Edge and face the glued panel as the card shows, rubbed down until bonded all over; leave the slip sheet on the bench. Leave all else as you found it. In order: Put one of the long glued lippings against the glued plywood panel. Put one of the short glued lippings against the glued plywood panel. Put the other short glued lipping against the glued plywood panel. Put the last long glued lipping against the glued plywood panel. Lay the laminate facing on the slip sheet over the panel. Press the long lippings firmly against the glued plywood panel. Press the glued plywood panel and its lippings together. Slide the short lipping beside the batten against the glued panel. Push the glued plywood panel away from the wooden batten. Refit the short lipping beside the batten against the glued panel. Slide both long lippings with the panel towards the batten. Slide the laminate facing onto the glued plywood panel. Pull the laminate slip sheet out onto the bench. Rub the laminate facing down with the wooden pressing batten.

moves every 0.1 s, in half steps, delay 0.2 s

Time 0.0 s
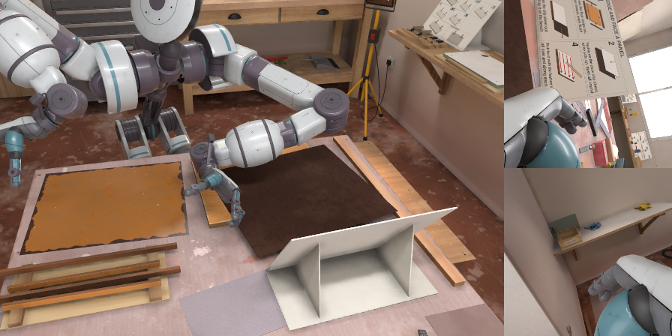C535 R346654457480565427404500526119t521486652i530630654m506630655e313554542 L475688474469485406412466534119t521514652i530370654m506370654e567664567

hold
B499501500
B498505499
B496509497
B493514496
B491518495
B489522494
B488526492
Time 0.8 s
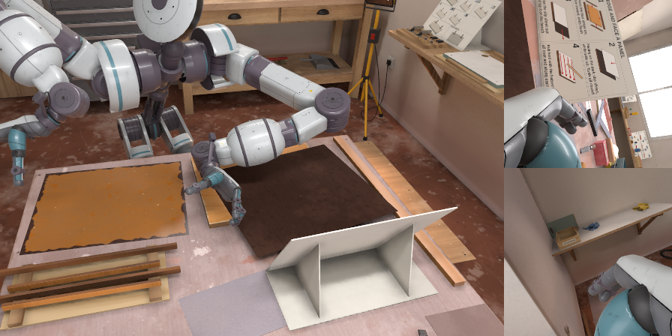C535 R347655462479565427404500527119t521486652i530630654m506630655e315554548 L476688477469485406413466535119t521514652i530370654m506370654e570664570

B486529492
B485532491
B484534491
B483536490
B483537489
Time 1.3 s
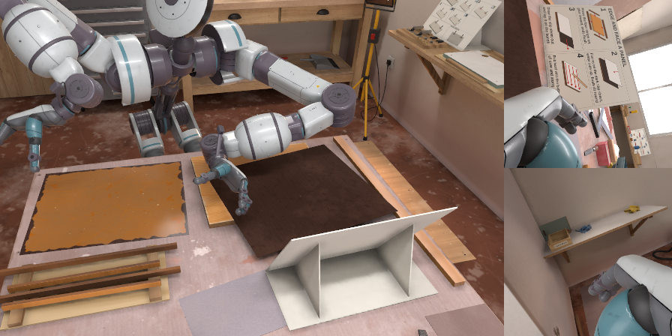C535 R351655478477565428405500530119t521486652i530630654m506630655e323554566 L481688490466485407414466538119t521514652i530370654m506370654e578664580

B483538489
B482537490
B482537490
B483536490
B484534490
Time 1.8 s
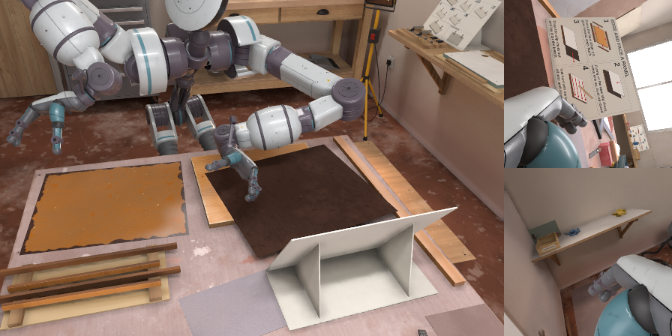C535 R359654502474565429406500534119t521486652i530630654m506630655e333554588 L489688507462485409415466541119t521514652i530370654m506370654e588664593

B485531491
B487529492
B488526493
B490522494
B491518495
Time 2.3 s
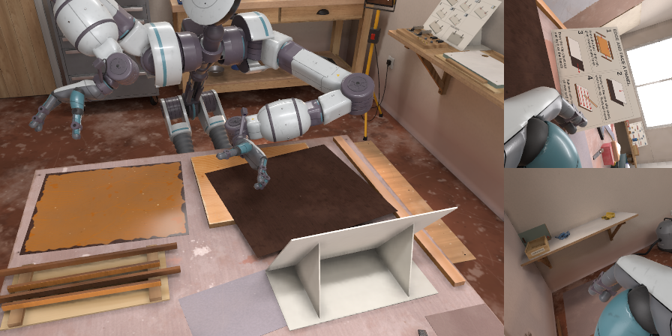C535 R365654519472565430407500537119t521486652i530630654m506630655e342554606 L495688520459484410417466544119t521514652i530370654m506370654e597664602

B493513496
B495509497
hold
hold
hold
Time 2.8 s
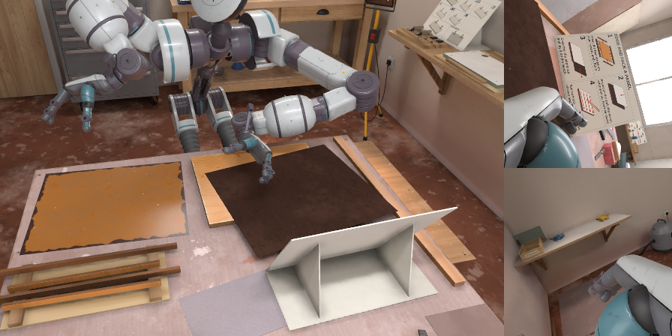C535 R368654526471565430408500539119t521486652i530630654m506630655e346554613 L497688526457484411417466545119t521514652i530370654m506370654e601664606

hold
hold
hold
hold
hold
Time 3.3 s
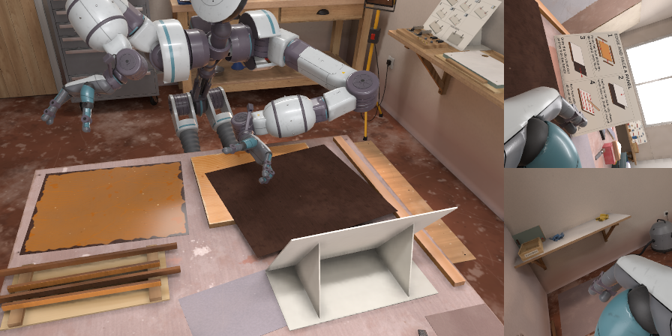C535 R368654526471565430408500539119t521486652i530630654m506630655e346554613 L497688525458485411417466545119t521514652i530370654m506370654e601664606

hold
R500496500 L500496500
R500488500e487500500 L500488500e502504508
R499478503e478496498 L500476500e503502514
R498468501e478486498 L500468500e502492517
R498460501e482478500 L501460502e502482517
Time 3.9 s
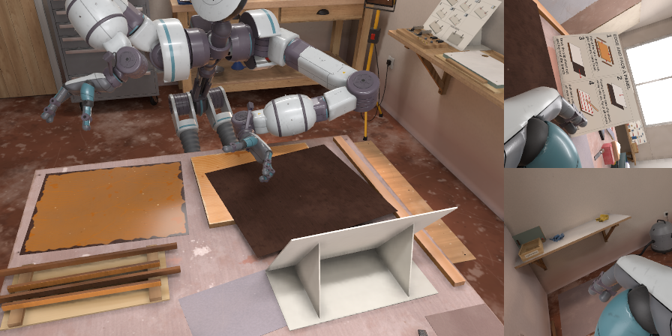C535 R368651526471565430408500538119t521486652i530630654m506630655e343554614 L497684525458485411417466545119t521514652i530370654m506370654e601664607

R500452500e484474504 L501452502e502476517
R500450500e485472506 L500448500e501472515
R500452500e488472504 L500452500e499470512
R500462500e490472498 L500460500497500499500e500470509
R500462500497500499500e490472498 L500462500e498470510
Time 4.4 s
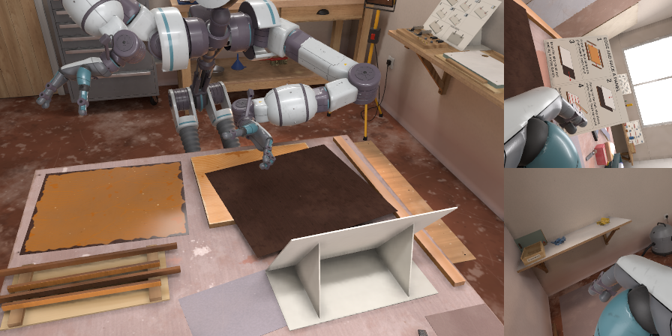C535 R367638526471565430408500539119t521486652i530630654m506630655e339547615 L497671525458484411417467545119t521514652i530370654m506370654e602657611

R500460500e491468500 L500460500e499468512
R500456500e493466499 L500456500e501464511
R500456500e493466499 L500456500e500464509
R500456500e491468500 L500456500e500462509
R500460500e492468498 L500458500e498464510
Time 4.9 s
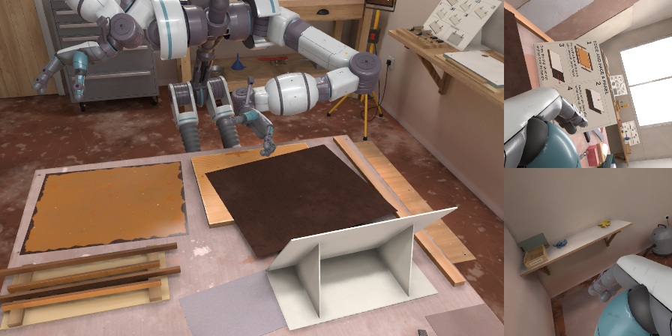C535 R367626526471565429408501538119t521486652i530630654m506630655e337538615 L497659525457484411417467546119t521514652i530370654m506370654e601648614

R500458500e492466498 L500458500e498464510
R500456500e493466499 L502456499e498460510
R500456500e493466499 L500456500e498460510
R500458500e492466498 L500458500e498462510
R500460500e494466497 L500460500e498462513
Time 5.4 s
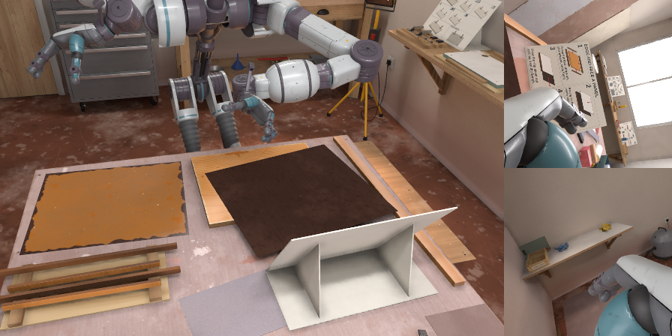C535 R367616526471565429408501539119t521486652i530630654m506630655e335529615 L497648525458484411417467545119t521514652i530370654m506370654e601637616

R500460500e494466497 L500460500e498460513
R500460500e493466495 L500460500e496460514
R500460500e493464495 L500460500e497460515
R500460500e492466493 L501462502e496462518
R500466500e492468489 L501468502e495464521
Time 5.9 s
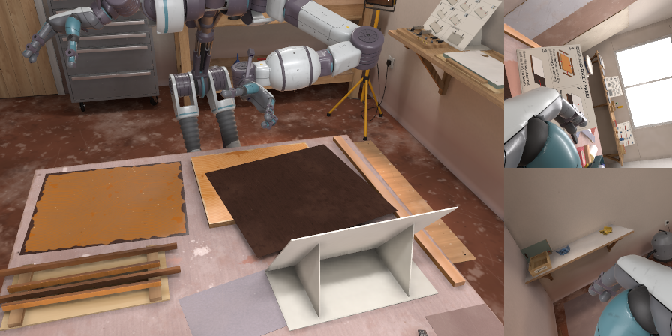C535 R367604526471565429408500539119t521486652i530630654m506630655e333520614 L497637525458484411417467545119t521514652i530370654m506370654e600626620

R502478499e495470482 L500480500e493468522
R501492497503500501500e498482483 L500494500503500501500e493488517
R501502497e499498489 L500506500e499508512
hold
hold
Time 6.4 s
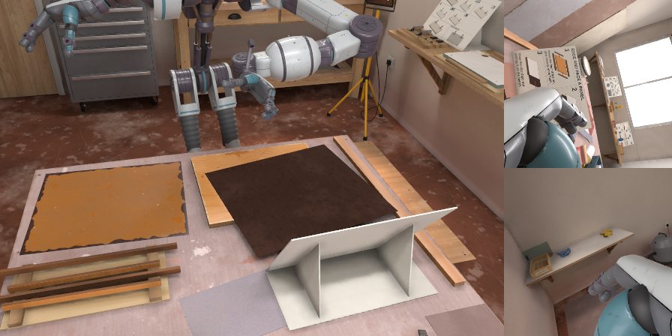C535 R368600526470566431408499539119t521486652i530630654m506630655e332514610 L497634525458485411417466545119t521514652i530370654m506370654e598622625

hold
hold
hold
Ri498500500m500490500
Ri496500500m500463493
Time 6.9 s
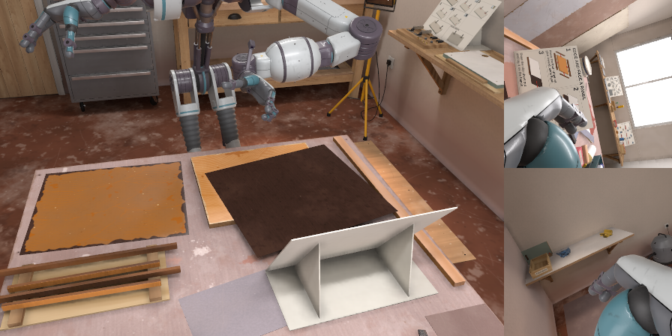C535 R368600526471565430408500539119t521486652i530630654m506630655e331514610 L497633525458484411417466545119t521514652i530370654m506370654e599622625

Ri493500499m501435468
Ri494500499m502439450
Rm504464448
Rm502488469
hold
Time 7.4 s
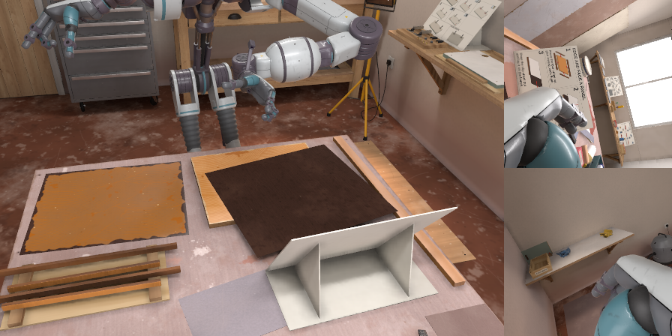C535 R368600526471565430408500539086t521486652i522629653m508557606e331514610 L497633525458484411417466545119t521514652i530370654m506370654e599622625

Rm500499496
hold
Rm500500499
R500500500 Lt521489503i501491497m500496500
Lt559453496i503475488m500480496
Lt574416475i505466479m500464489
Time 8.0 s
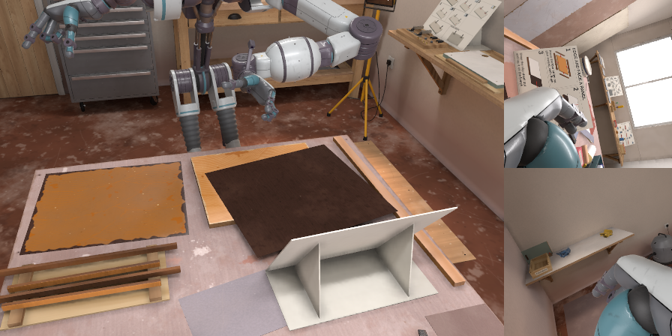C535 R368600526471565430408500539085t521486652i522629653m508554593e331514610 L497633525458484411417466545119t522513652i530370653m506370654e599622625

Lt548393450i507461469m500453478
Lt497401443i505476478m501468482
Lt474436462m501482486
Lt481473483i501497496m500490490
Lt489492496i500498498m500493493
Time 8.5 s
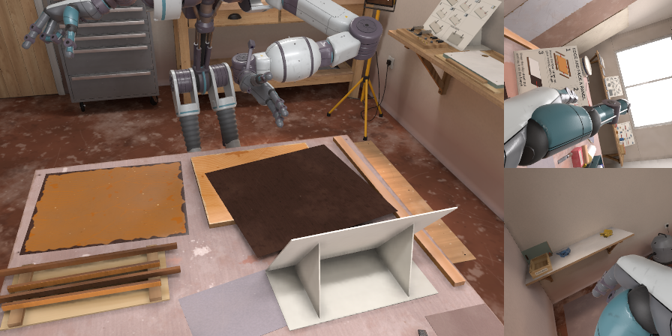C535 R368600526471565430408500539085t521486652i522629653m508554593e331514610 L497633525458484411417466545047t592389602i537325622m506319634e599622625

Lt494497499
hold
R500500500
R502506499501500497500
R504516498502502492500e495506498
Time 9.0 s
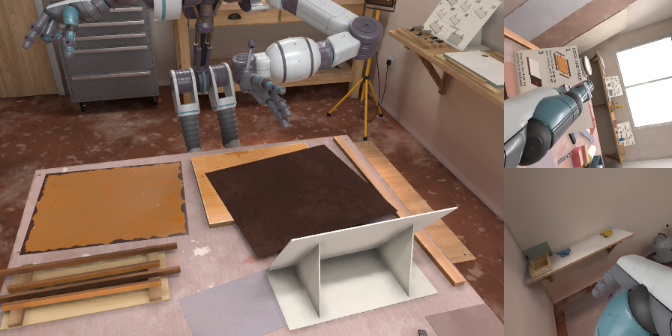C535 R368600526471565430408500539085t521486652i522629653m508554593e331514610 L497633525458484411417466545035t573372592i538323619m506311626e599622625

R504526500504502486500e492510498
R508534498506502481500e486516496
R512544498507504476500e485522492
R518554500510506472500e482528492
R525562500512506467500e479534491
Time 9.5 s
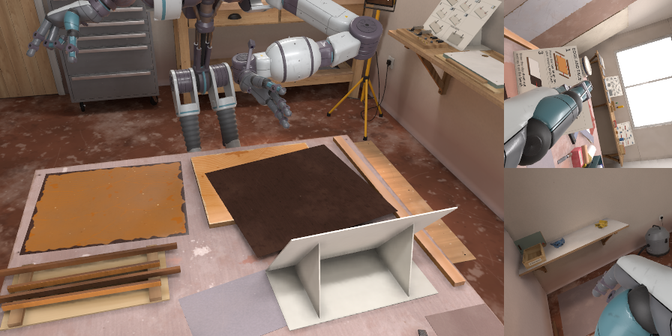C535 R370608525479572434410511541085t521486652i522629653m508554593e329518609 L497633525458484411417466545035t572372592i537323619m506311626e599621625

R534564500511508460500e475538491
R541568501511510453500e473542492
R550570500514512450500e470548491
R559568500514514445500e469556489
R570566499514518441500e468560490
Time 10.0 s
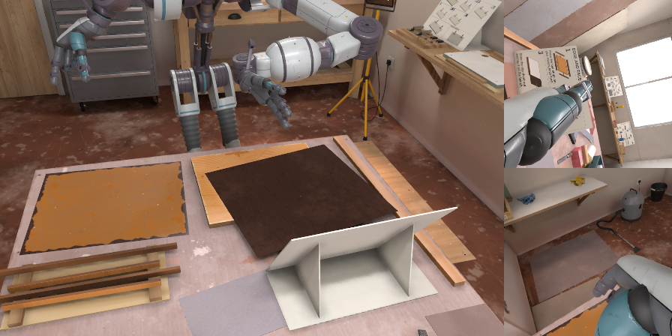C535 R381627526503582443424538552085t521486652i522629653m508554593e323528605 L497633525458484411417466545035t572372592i537323619m506311626e599622624

R580558496514522436500e465568489
R587550492513524432500e466572491
R590538486512528430500e467576493
R592528476513534427500e467582493
R590512465514538424500e470590491
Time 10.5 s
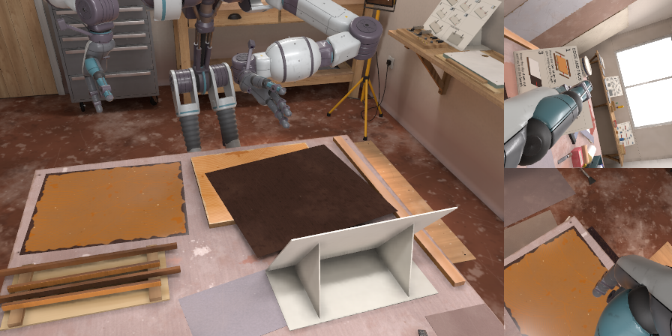C535 R405641525538576448470564571085t521486652i522629653m508554593e315545601 L497633525458484411417466545035t572372592i537323619m506311626e599622624

R586500452516542424500e469596494
R574490440516548424500e471600497
R558486426516554424500e477602499
R540480413519558424500e481606499
R519484404522562427500e485608501
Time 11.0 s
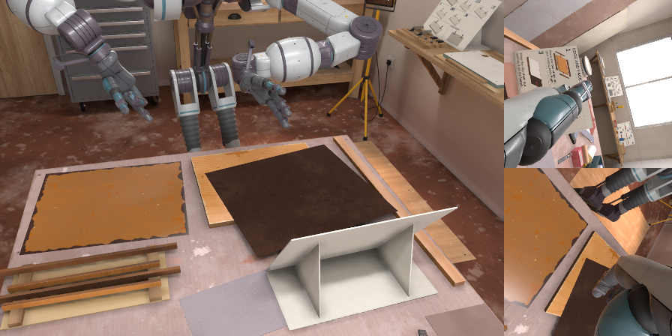C535 R427640510556551435545547576085t521486652i522629653m508554593e309569599 L497633525458484411417466545035t572372592i537323619m506311626e599622624

R498490394523566429500e490608503
R480504390527568431500e495610503
R461512389530570434500e498608505
R449524396536572436500
R442532404538572439500
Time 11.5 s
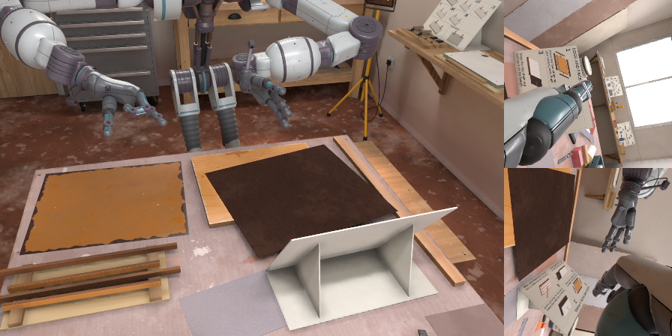C535 R426637485540540418591491540085t521486652i522629653m508554593e307596599 L497633525458484411417466545035t572372592i537323619m506311626e599622625

R436538414537568442500
R434538424535564447500e517600507
R431538435534562453500
R431536444532560458500
R433536452532556462500e531588499
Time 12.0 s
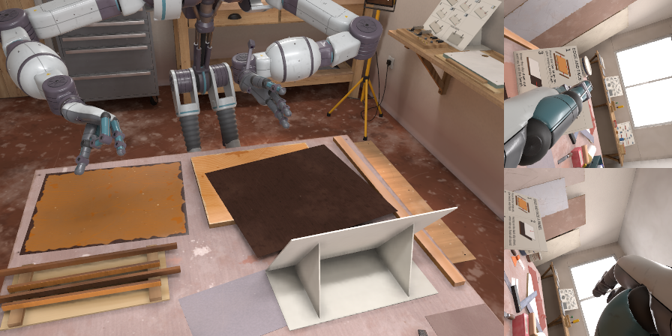C535 R408647461513558420575442470085t521486652i522629653m508554593e310619600 L497633525458484411417466545035t572372592i537323619m506311626e599622625

R435540460532550467500e535588497
R441546470532544471500e538580495
R448552480534540475500e539572493
R461552491536532478500e542566489
R474560502540526481500e542562489
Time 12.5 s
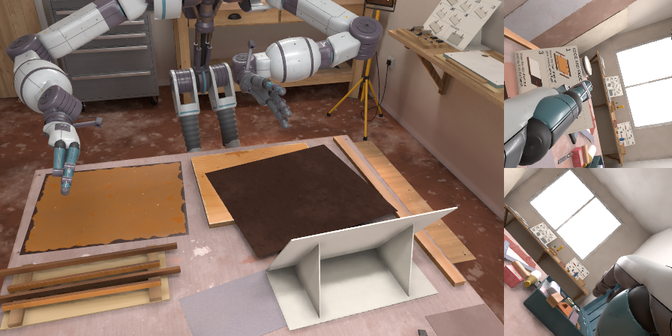C535 R389661450502581442527444422085t521486652i522629653m508554593e319639598 L497633525458484411417466545035t572372592i537323619m506311626e599621624

R487556509538518482500e542554489
R497552515536512483500e539546488
R506550520534508484500e538542486
R512544523533504485500e536536487
R518536522530498484500e534530487
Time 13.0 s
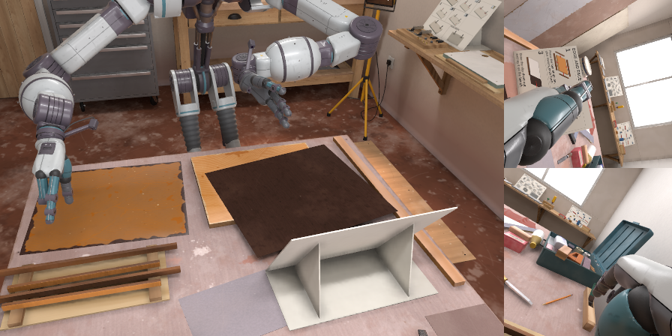C535 R387677454511596473506472404085t521486652i522629653m508554593e329653596 L497633525458484411417466545035t572372592i537323619m506311626e599622624

R520526521526496486500e532524488
R521526523523494488500e528522489
R521516518519494490500e522516490
R517514516516494492500e518514491
R513508511510496493500e513510495
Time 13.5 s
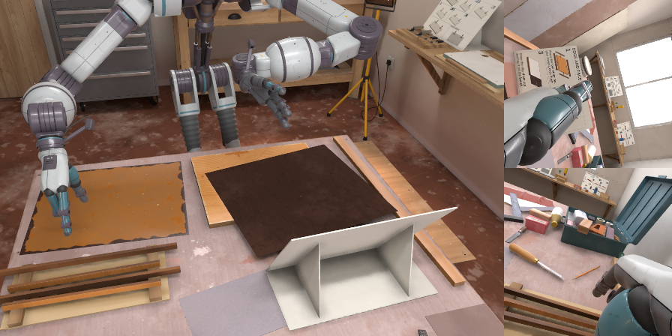C535 R393684461524597497508495400085t521486652i522629653m508554593e337660593 L497633525458484411417466545035t572372592i537323619m506311626e599622625

R508504507506498494500e510506497
R505502504504498498500
hold
hold
hold
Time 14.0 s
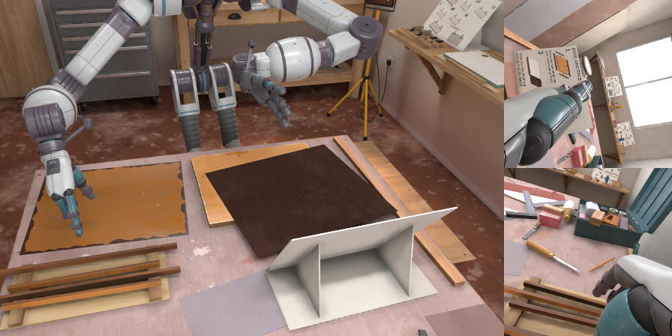C535 R395686463527596502510500401085t521486652i522629653m508554593e339661592 L497633525458484411417466545035t572372592i537323619m506311626e599622625

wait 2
R501508497t500503501i499489502
R502516495t500507501i499486502
R502530492502500499500t500510501i500485501
R504540486t500511500i500488500
R503548485t500510500i500489500
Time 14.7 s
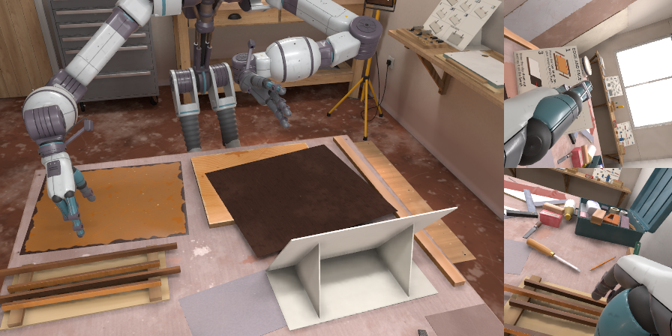C535 R395688462527596503510500401074t522491653i521618654m508554593e341662592 L497633525458484411417466545035t572372592i537323619m506311626e599622625

R503548485t500510500i500489500
R504548486t500510500i500489500
R504544486t500511500i500489500
R503532489t499511500i500489500
R501520493t500511500i501489500
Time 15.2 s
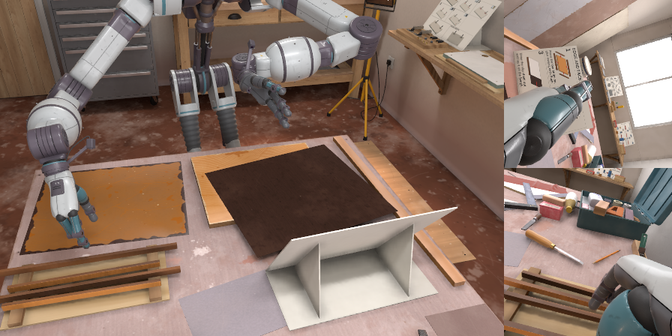C535 R396701458528596504510501401049t522507653i521600654m508554593e346666590 L497633525458484411417466545035t572372592i537323619m506311626e599622624

R499510498t500511500i501489500
Rt500510500i501489500
R500500500t500510500i501490500
Rt500510500i500496500
Rt500510500i500497500
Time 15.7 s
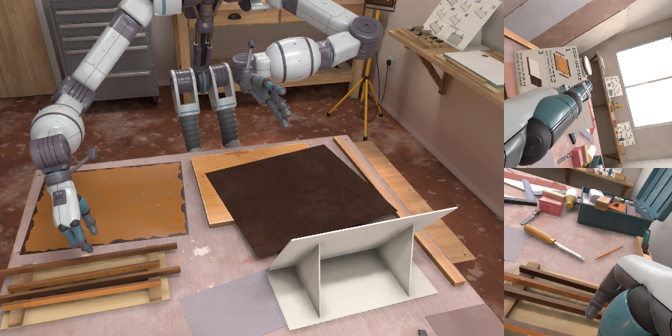C535 R396705457528596503510500401024t521524653i523583655m508554593e347667590 L497633525458484411417466545035t572372592i537323619m506311626e599622625

Rt500506500i500501500
Rt500504499i501493499m500500499
Rt500499500i500500501m500501500 L500500500501500502500
Rt500502500i500499500 L500502500501500506500
Rt500505499i500497499m500501500 L500502500501500511500
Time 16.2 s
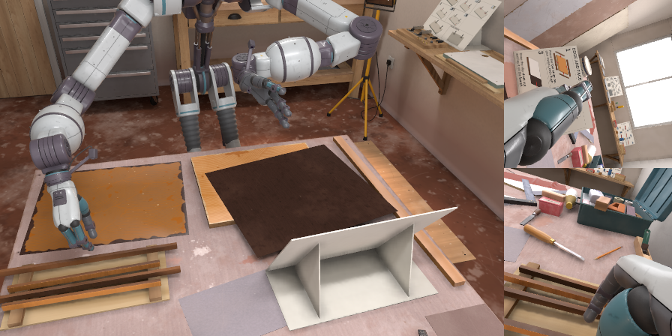C535 R397705457528596503510500401011t521534653i524577654m509554592e347667590 L497633525458484411417466545035t572372592i537323619m506311626e599622625

Rt501516496i502485495m500500496 L500502500503498514500
Rt500501500i500501500m500499500 L500502500502498517500e494526506
Rt500499501i500502501m500499501 L499504498501498520500
Rt500503500i500499500m500500499 L502504499503496523500
Rt500497501i499504501m500500501 L502504499503496528500e494534510
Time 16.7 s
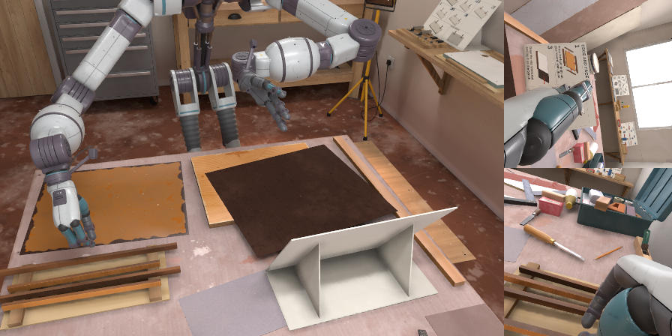C535 R396705457527596503510500401003t522540652i524574654m509554592e347667590 L497634525461480410423454543035t572372592i537323619m506311626e598627626

Rt500497501i499505501 L504506500503496530500
L506508499504496532500e492542515
L507508501505494536500e491544516
L510510502506492540500e488548520
L512512501505492543500e489548522
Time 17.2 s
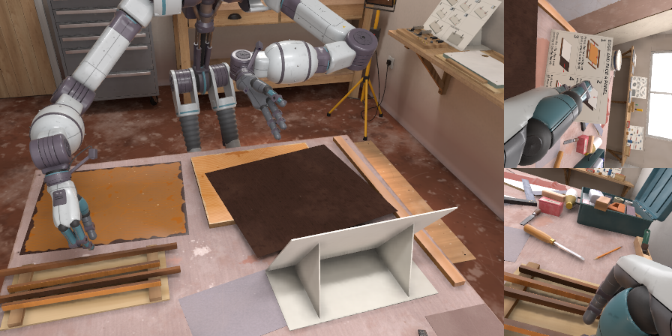C535 R397705457528596503510500401007t521538653i523578655m509554593e347667590 L499635525471474408436434539035t572372592i537323619m506311626e596637629

L514514501505492543500e487550523
L517518502506490545500e486554525
L522518502508488548500e484554529
L525522505507486551500e481556533
L528526506507484551500e481556537
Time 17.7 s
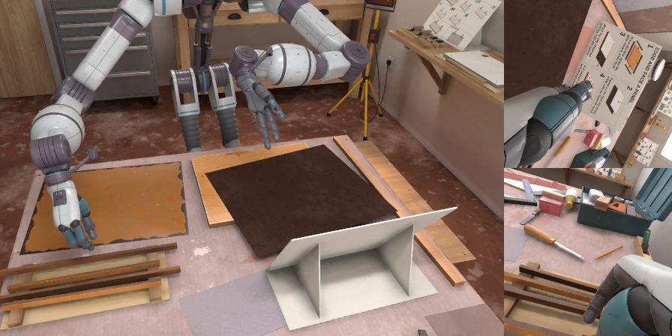C535 R397705457528596503510500401008t521538653i523578655m509554593e347667590 L504639525490471405466411530035t572372592i537323619m506311626e592651636

L532530508508482553500e480556540
L534530509506482554500e480556543
L536536512507480555500e478558548
L540540515507478555500e476556549
L542540519507476555500e476554553
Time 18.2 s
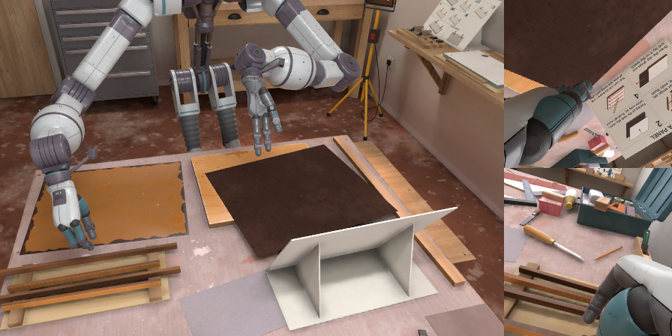C535 R396705457528596503510500401008t521538653i523578655m509554593e347667590 L514647527518480404511403522035t572372592i537323619m506311626e587667647

L544546522508474557500e476554556
L545546526508472557500e475550559
L547552529509472554500e473548564
L548552531509472554500e472546567
L550554534509470554500e472544567
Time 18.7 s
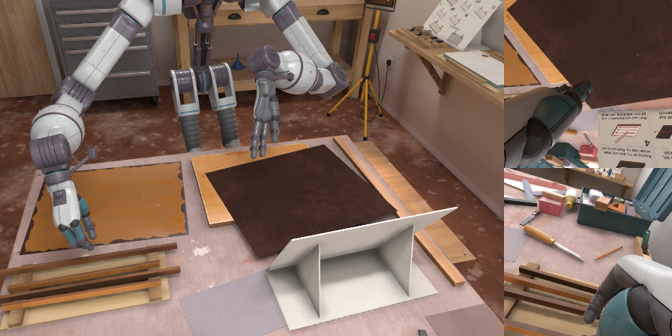C535 R397705457528596503510500401008t521538653i523578655m509554593e347667590 L527660533545506411555420523035t572372592i537323619m506311626e580681663

L550554539508468553500e471540570
L549554544507466551500e472536571
L548554547507466551500e471532572
L550556551508466550500e469532573
L549552553508466548500
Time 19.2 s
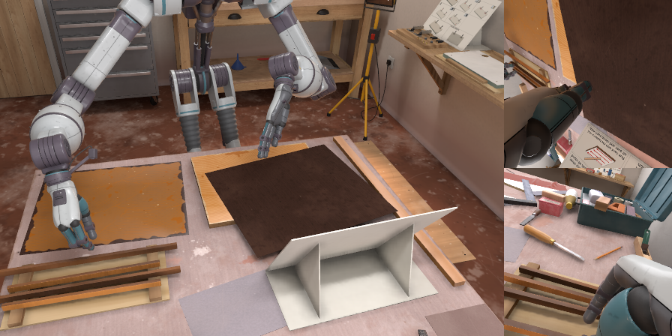C535 R396705457528596503510500401008t521538653i523578655m509554593e347667590 L542678546558543430581457540035t572372592i537323619m506311626e572691682

L547550554507464544500
L545548555506464542500
L544546558506466542500
L544544561507466539500
L542542562507466535500e475508568
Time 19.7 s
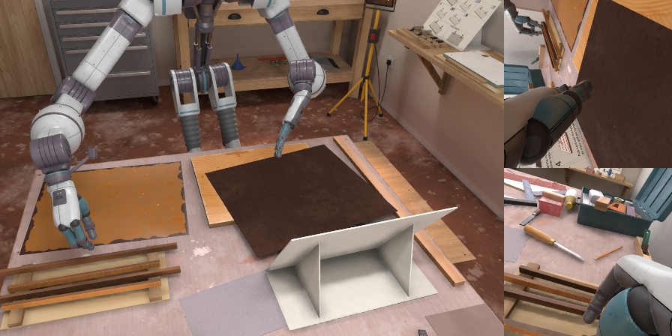C535 R397705457528596503510500401008t521538653i523578655m509554593e347667590 L554692560553569450577486562035t572372592i537323619m506311626e564697702

L539538561506468533500e477504567
L538534559506468533500e477502562
L537532557505470531500e475500559
L536530558505470527500e476500558
L533526557504472525500e479498554
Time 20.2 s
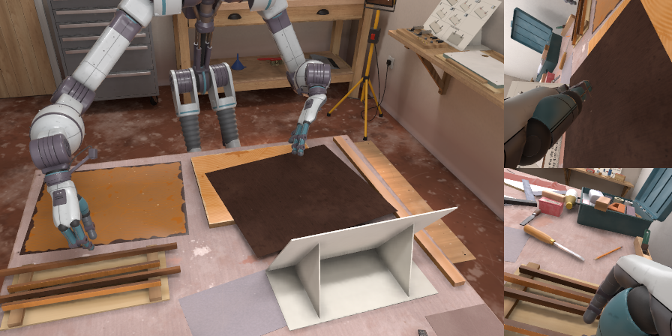C535 R397704457528596503510500401008t521538653i523578655m509554593e347667590 L564703578537587469556505583035t572372592i537323619m506311626e557698720

L530522552503474523500e481496549
L528518548504476520500e482494543
L527516547505478518500e483492541
L525514543504480516500e484494538
L522512538503482514500e487494534
